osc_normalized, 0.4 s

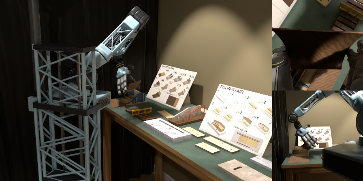R 628 -51 976, -10 -52 -85, -99 17 1, 152, tips 0 -92 176, 30 108 170, 0 90 178, -30 107 170. Camera -1328 -897 1505, 90 37 -25, 38 -92 1

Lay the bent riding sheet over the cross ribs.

[0.162, 0.148, -0.007, 0.179, 0.055, 0.685, -0.89, 0.000, 0.000, 0.000, 0.000, 0.000, 0.000, 0.000, 0.000, 0.000, 0.000, 0.000, 0.000]
